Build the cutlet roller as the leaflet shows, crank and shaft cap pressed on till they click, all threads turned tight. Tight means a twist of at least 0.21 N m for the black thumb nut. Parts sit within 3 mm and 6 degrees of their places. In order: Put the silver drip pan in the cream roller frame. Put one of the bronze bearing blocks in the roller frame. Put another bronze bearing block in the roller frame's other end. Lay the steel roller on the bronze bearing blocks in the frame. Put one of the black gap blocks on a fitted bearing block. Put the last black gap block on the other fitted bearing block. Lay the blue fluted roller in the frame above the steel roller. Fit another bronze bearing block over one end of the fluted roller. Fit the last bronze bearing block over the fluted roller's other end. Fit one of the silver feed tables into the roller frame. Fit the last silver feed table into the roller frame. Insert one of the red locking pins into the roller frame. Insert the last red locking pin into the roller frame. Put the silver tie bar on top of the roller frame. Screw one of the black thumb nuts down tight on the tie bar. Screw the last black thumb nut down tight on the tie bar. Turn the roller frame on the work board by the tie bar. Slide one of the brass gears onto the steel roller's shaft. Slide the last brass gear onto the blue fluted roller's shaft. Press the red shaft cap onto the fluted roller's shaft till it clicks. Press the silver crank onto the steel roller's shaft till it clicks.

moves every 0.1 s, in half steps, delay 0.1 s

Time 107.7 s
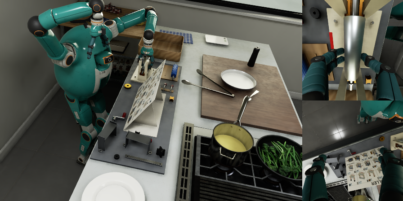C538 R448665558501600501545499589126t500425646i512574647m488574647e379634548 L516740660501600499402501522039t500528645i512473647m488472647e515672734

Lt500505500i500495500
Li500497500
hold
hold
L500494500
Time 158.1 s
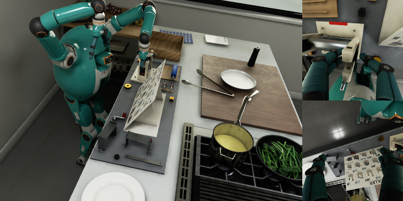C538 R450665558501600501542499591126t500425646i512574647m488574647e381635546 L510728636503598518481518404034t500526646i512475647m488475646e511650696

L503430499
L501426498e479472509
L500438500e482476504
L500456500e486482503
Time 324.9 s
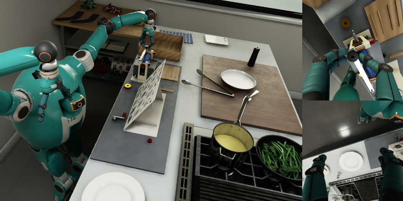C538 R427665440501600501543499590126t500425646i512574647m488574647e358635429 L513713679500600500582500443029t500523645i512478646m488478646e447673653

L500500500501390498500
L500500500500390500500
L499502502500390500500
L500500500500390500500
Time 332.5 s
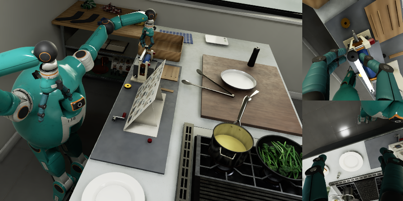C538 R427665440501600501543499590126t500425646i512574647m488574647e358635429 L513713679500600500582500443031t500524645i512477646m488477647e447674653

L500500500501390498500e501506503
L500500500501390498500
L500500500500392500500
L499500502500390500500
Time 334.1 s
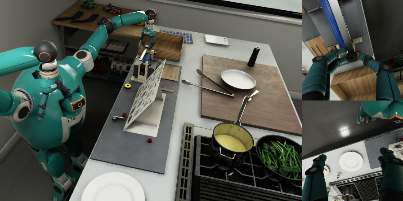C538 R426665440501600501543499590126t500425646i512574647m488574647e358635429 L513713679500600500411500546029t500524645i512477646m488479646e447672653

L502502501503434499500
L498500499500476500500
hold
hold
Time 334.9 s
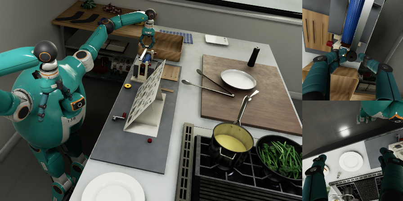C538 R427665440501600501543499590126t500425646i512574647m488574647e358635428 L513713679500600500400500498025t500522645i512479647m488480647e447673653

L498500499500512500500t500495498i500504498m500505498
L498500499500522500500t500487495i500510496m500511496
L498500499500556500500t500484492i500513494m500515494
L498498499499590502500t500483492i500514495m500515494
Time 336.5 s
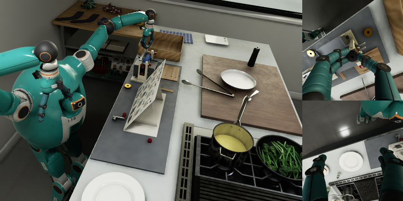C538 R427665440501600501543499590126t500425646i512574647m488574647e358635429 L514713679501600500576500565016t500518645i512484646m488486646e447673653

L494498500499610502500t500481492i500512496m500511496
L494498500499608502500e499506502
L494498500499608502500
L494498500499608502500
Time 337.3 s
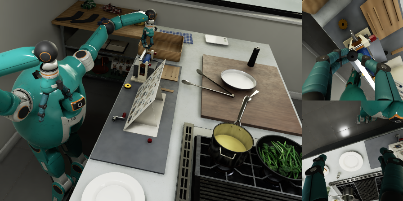C538 R427665440501600501543499590126t500425646i512574647m488574647e358635429 L514713679500600500560500420017t500518645i512484646m488486646e447673653

L496498500499608502500
L495498502500608500500m500511496
L495498502499610502500
L496498500499610502500e499506502
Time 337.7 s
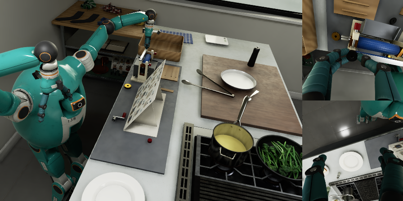C538 R427665440501600501543499590126t500425646i512574647m488574647e358635428 L514713679500600500484500401017t500518644i512483646m488485646e447674653

L497498501499610502500
L497498501497602501500
L497498501499564502500
L497498501500522500500
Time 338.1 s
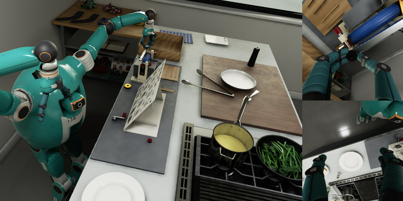C538 R427665440501600501543499590126t500425646i512574647m488574647e358635428 L514713679500600500418500443017t500517644i512483646m488484646e447674653

hold
Lt500484493i500512495m500511496
Lt500488495i500509496m500508497
L498498499t500496499i500503499m500503499
L498498499500496500500t500501500i500499500m500499500
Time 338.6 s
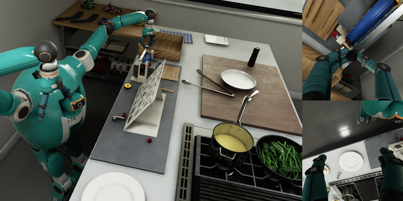C538 R427665440501600501543499590126t500425646i512574647m488574647e358635428 L514713679500600500413500451017t500517644i512483646m488484646e447674653

L498498499500492500500t500502500i500498500m500498500
L498498499500482500500t500503500i500497500m500497500
L500498500500448500500t500503500i500497500m500497500
L499500502500410500500t500502500
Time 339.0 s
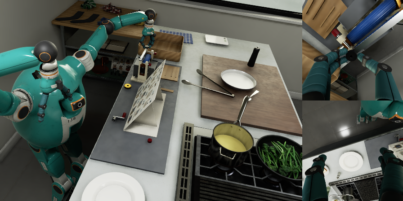C538 R427665440501600501543499590126t500425646i512574647m488574647e358635428 L513713679500600500419500442023t500520645i512479646m488481647e446674654

L500500500500394500500
L500500500501390498500t500501500i500499500m500498500e499504502
L500500500503390499500t500502500m500498500
L501500498501392498500
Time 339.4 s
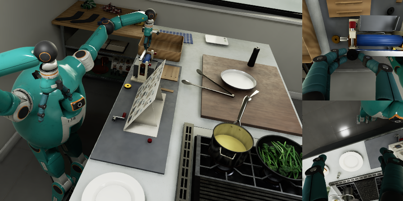C538 R427665440501600501543499590126t500425646i512574647m488574647e358635428 L513713679500600500484500401027t500522645i512478646m488479647e447674653

L500500500500390500500
L500500500500390500500t500501501
L500500500501390498500e499504502
L500500500503390499500
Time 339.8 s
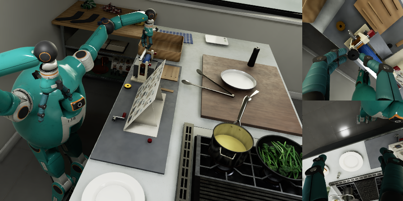C538 R427665440501600501543499590126t500425646i512574647m488574647e358635429 L513713679500600500561500421029t500524645i512478647m488478647e447673653

L500500500501390498500
L500500500500390500500
L500500500500390500500
L500500500503390499500
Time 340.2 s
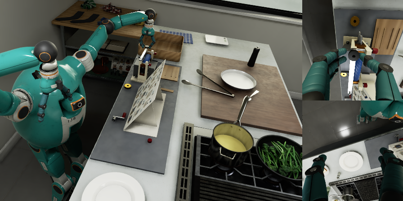C538 R427665440501600501543499590126t500425646i512574647m488574647e358635428 L513713679500600500600500490030t500524646i512478647m488478647e447673653

L500500500503390499500e499504502
L499500502501390498500t500499499
L500500500501390498500
L500502500500390500500
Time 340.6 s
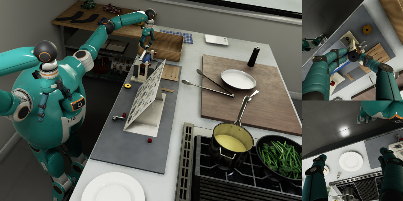C538 R427665440501600501543499590126t500425646i512574647m488574647e358635429 L513713679500600500575500566030t500524646i512478647m488477647e446674653

L500500500500390500500
L500500500501390498500m500499500e499504502
L500502500501392498500
L500500500501392498500
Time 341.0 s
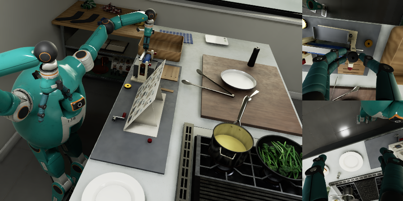C538 R427665440501600501543499590126t500425646i512574647m488574647e358635428 L513713679500600500502500600030t500524645i512478647m488477647e446673653

L500500500502390501500
L500500500500390500500i500499500
L500500500501390498500
L500500500501392498500e499504502
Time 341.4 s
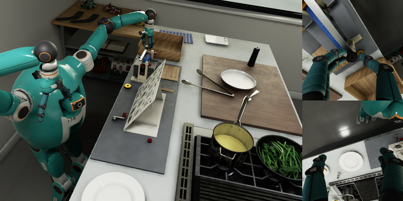C538 R427665440501600501543499590126t500425646i512574647m488574647e358635429 L513713679500600500429500570030t500524645i512478646m488477647e447673653

L500500500501390498500
L502500501501398498500
L500500500500436500500
L500500500500476500500
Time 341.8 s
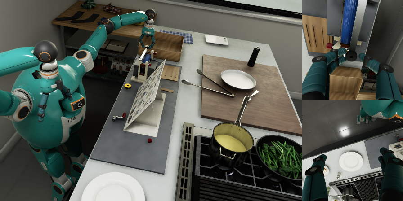C538 R427665440501600501543499590126t500425646i512574647m488574647e358635429 L513713679500600500400500502030t500524645i512477646m488477647e446673653

L500500500500496500500
hold
Lt500497500i500504500m500504500
Lt500496500m500505500
L500500500500502500500i500504500m500505500
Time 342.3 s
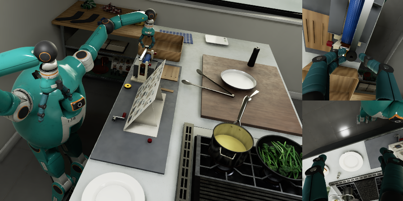C538 R427665440501600501543499590126t500425646i512574647m488574647e358635428 L513713679500600500400500498029t500523645i512478646m488477647e446673653

L500500500500504500500t500496500i500505500m500505500
L500500500500506500500t500501500i500501500m500501500
L500500500500512500500t500493498i500506498m500506498
L498500499500522500500t500482492i500514494m500514494
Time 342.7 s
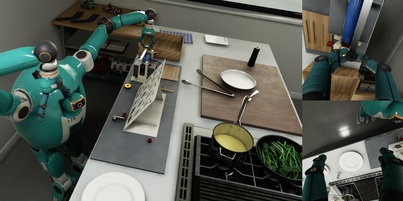C538 R427665440501600501543499590126t500425646i512574647m488574647e358635428 L514713679500600500400500500022t500520645i512481647m488481647e446673653

L498500499499556502500t500473487i500521491m500521491
L498500499499590502500t500476488
L499498497499606502500t500476488i500521491m500521491e501506503
L499498497499610502500t500477489i500520492
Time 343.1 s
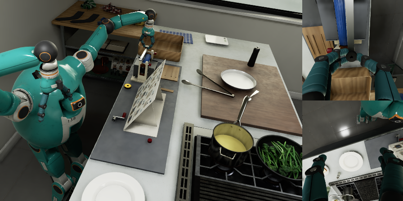C538 R427665440501600501543499590126t500425646i512574647m488574647e358635428 L513713680500600500408500539017t500516644i512482646m488483646e446672653

L499498497497610501500m500520492
L496498494499610502500t500477489i500526490m500517493
L490500492500612504500i500526490m500516493
L482500491502614507500t500479489i500526490m500506497
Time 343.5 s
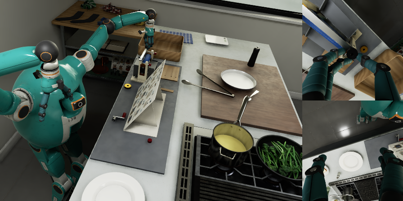C538 R428665441500600500543499590126t500425646i512574647m488574647e358634429 L516713680502600500463501593014t500516644i512476648m488495642e447673653

L474498495502612507500t500481491i500525491m500500501e492506504
L475496504500610504500t500511505i500501500m500484507e492508504
L479500511500610504500t500514507i500495503
L483502517501580503500t500516507m500488505
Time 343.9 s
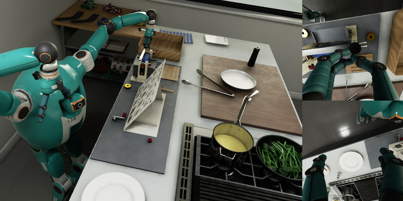C538 R427665439501600501543499590126t500425646i512574647m488574647e357635428 L516713677501600499545500589000t500504640i512488645m488496642e448674653

L487504519501536503500t500516506i500499501
Lt500511504
L497504508t500503501i500505499
Lt500497499i500506498
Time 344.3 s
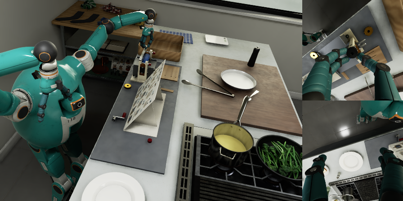C538 R427665440501600501543499590126t500425646i512574647m488574647e358635429 L513712679500600499574501568023t500522647i512479648m488485646e447673653

Lt500495498i500507498
L500500500500500500500t500495498i500508498
L502500501i500508498
Li500509497
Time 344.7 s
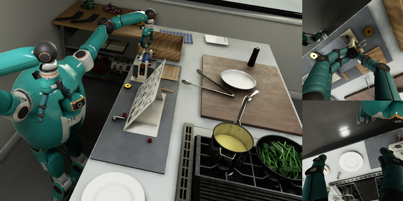C538 R427665440501600501543499590126t500425646i512574647m488574647e358635429 L513713679500600499574501567020t500519646i512480648m488484646e447673653

Lt500497499i500510497
hold
Lt500506499i500502497m500492500
Lt500508499i500500497m500491500
Lt500508499i500500497
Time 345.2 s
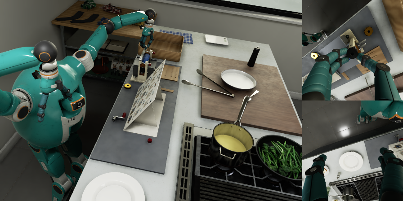C538 R427665440501600501543499590126t500425646i512574647m488574647e358635429 L513713679500600499574501567021t500520646i512480648m488483646e447673653

Lt500503500i500500498
hold
Li500500499
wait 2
Li500499500
Li500499501
hold
Li500499501
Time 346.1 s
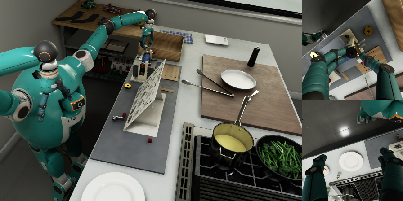C538 R427665440501600501543499590126t500425646i512574647m488574647e358635429 L513713679500600499574501568034t500526645i512475646m488475646e447673653

Li500499501
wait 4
L497500501
hold
hold
hold
L497500501t500499500i500501500m500501500
L497500503t500493498i500506499m500506499
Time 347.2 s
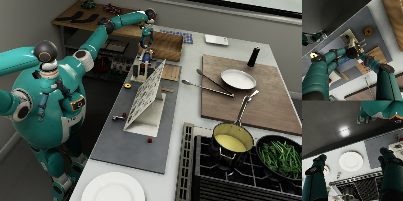C538 R427665440501600501543499590126t500425646i512574647m488574647e358635429 L513713679500600499574501568034t500526645i512475646m488475646e447673653

L494500504t500497500i500502500m500502500
L492500504t500491497i500507498m500507498
L494500504503500499500t500502501i500499500m500498500
L497500503i500498501m500498501
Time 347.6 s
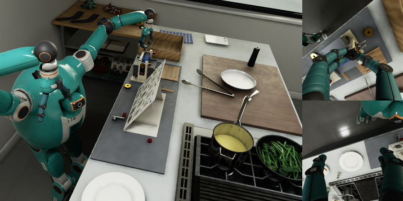C538 R427665440501600501543499590126t500425646i512574647m488574647e358635429 L512713680500600499574501568025t500521644i512479646m488479646e446674654

Lt500505502
L498500499t500503501
Lt500501500
hold
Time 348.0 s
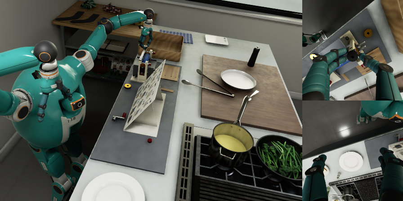C538 R427665440501600501543499590126t500425646i512574647m488574647e358635429 L511713680500600501574499568030t500524646i512477647m488477647e445674654

hold
Lt500495500i500505500m500505500
L500500500500502500500
L500500500500504500500t500495500i500506500m500506500
L500500500500506500500t500498499i500502499m500502499
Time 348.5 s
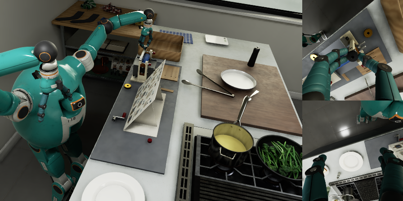C538 R427665440501600501543499590126t500425646i512574647m488574647e358635429 L511713680500600500574499567023t500521646i512481647m488481647e444674654

L500500500500512500500t500490496i500507497m500507497
L500500500500522500500t500482493i500512495m500513495
L500500500499554502500t500479491i500514495m500516494
L498498499499590502500t500478490i500514494m500517493
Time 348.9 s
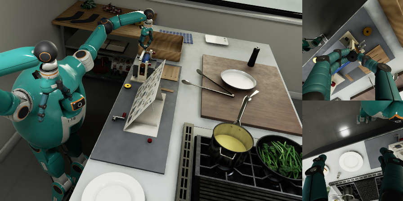C538 R427665440501600501543499590126t500425646i512574647m488574647e358635429 L512713680500600500583499555017t500518645i512485645m488483646e444674654

L498498499499606502500t500477489i500514494m500518493
L498498499499608502500t500478489m500517493e499506502
L498498499499610502500t500479490i500513495
L496498499497610501500m500516493
